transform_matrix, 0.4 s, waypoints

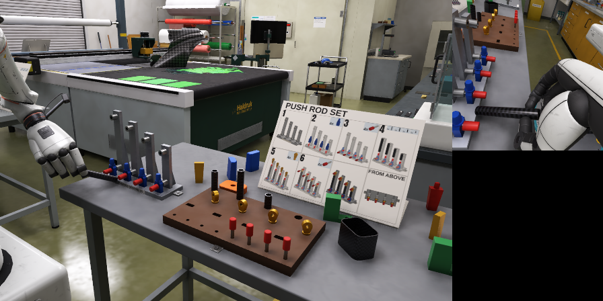R 517 345 31, 34 -18 -92, -34 -94 6, 5, tips 25 46 154, 26 83 157, 9 63 94, -14 58 85, -30 58 77. Base. Camera -53 -539 462, 79 51 -33, 55 -83 2
matrix: 0.877 -0.340 0.338 0.517 -0.294 -0.939 -0.181 0.345 0.379 0.059 -0.923 0.031; gripper: 0.005; thumb: 0.025 0.046 0.154; index: 0.026 0.083 0.157; middle: 0.009 0.063 0.094; ring: -0.014 0.058 0.085; little: -0.030 0.058 0.077
base: 0.000 0.000 0.000

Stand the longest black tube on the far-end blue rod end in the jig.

matrix: 0.966 -0.242 0.091 0.526 -0.234 -0.968 -0.093 0.333 0.110 0.069 -0.992 0.058; gripper: 0.000; thumb: 0.026 0.050 0.153; index: 0.027 0.079 0.155; middle: 0.009 0.064 0.091; ring: -0.014 0.060 0.081; little: -0.031 0.059 0.074
